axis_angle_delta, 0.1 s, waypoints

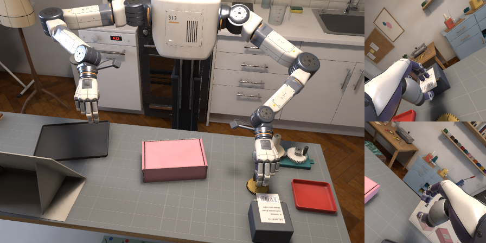R 570 -259 1103, 25 6 -97, 94 23 26, 30, tips 15 24 124, 24 69 126, 6 69 125, -10 40 66, -21 39 59. L 663 337 979, 44 5 -90, -89 -9 -45, 34, tips 15 -22 125, 24 -71 125, 6 -71 125, -10 -40 66, -21 -39 60. Base. Camera 1390 142 1802, -77 -8 -63, -13 99 2

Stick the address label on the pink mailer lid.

right position: 0.0 0.0 -0.1; rotation: 0.30 -0.95 0.10 0.8; gripper: 3.0; thumb: 0.0 0.0 0.0; index: 0.0 0.1 -0.1; middle: 0.1 0.0 0.0; ring: 0.0 0.0 0.0; little: 0.0 0.0 0.0
left position: 1.9 3.0 0.1; rotation: 0.11 -0.97 -0.21 3.5; gripper: 3.4; thumb: 0.0 0.0 -0.1; index: 0.0 0.0 0.0; middle: 0.0 0.0 -0.1; ring: 0.0 0.0 -0.1; little: 0.0 0.0 -0.1
base: 0.0 0.1 0.0
